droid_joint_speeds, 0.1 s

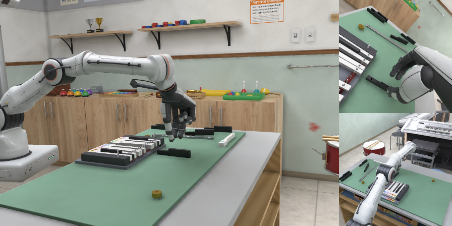R joints 12 54 41 6 101 -121, 784 -18 93, 0 0 -100, 28 96 0, 30, tips 21 41 177, 33 92 178, 9 93 178, -14 57 94, -30 55 84. Torso joints 385. Base. Camera 999 -1211 387, -19 97 -17, 98 18 -4

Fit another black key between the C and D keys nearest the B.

[0.00, 0.03, 0.27, 0.16, -0.31, -0.06, 0.84, 0.000, 0.013, 0.000, 0.000, -0.026, 0.001, 0.000, -0.022, 0.000, 0.000, 0.000, 0.000, 0.000, 0.000, 0.000, 0.001, 0.000, 0.000, 0.00]
